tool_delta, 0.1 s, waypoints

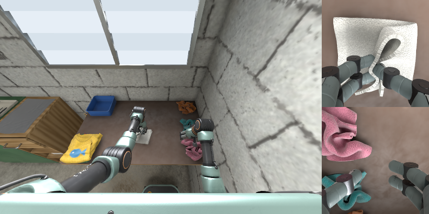R 174 696 310, -17 97 17, -98 -17 -2, 36, tips 0 -27 146, 12 26 146, -12 26 146. L -156 786 396, -7 99 -10, -98 -5 18, 0, tips 0 5 141, 12 -8 145, -12 -5 144. Base. Head 0 50. Camera 858, 0 77 64, 100 0 0

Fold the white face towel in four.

R500500499500500500499t500501500i500500500m500500500 L495466517499507500500t500480488i500521489m500517492 B500500500 E500495
